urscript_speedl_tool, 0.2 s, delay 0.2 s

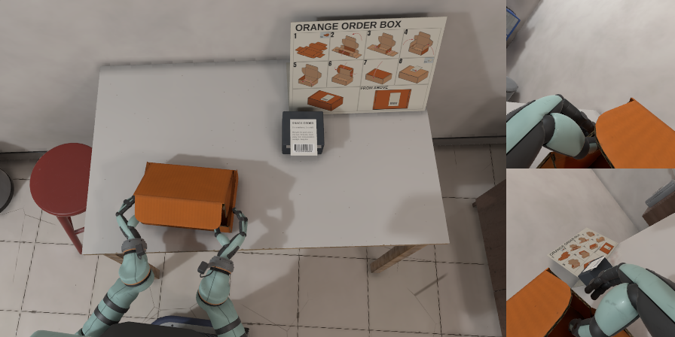R -104 1218 309, -35 5 94, 94 1 35, 40, tips 13 14 104, 18 66 105, 4 66 105. L -338 1217 357, 45 4 89, 89 0 -45, 1, tips 13 -32 104, 17 -45 106, 3 -46 106. Base. Camera 1326, -2 94 34, 100 3 0

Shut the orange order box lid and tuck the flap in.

speedl(in_tool([0.037, 0.127, -0.087, 0.11, -0.24, -0.18]), a=5) # right
rq_move(119) # right
set_thumb([0.000, -0.011, 0.005]) # right
set_index([0.000, 0.011, 0.000]) # right
set_middle([0.000, 0.007, 0.004]) # right
speedl(in_tool([0.000, 0.000, 0.000, 0.00, 0.00, 0.00]), a=5) # left
rq_move(255) # left
set_thumb([0.000, 0.000, 0.000]) # left
set_index([0.000, 0.000, 0.000]) # left
set_middle([0.000, 0.000, 0.000]) # left
set_base([0.000, 0.000, 0.00])
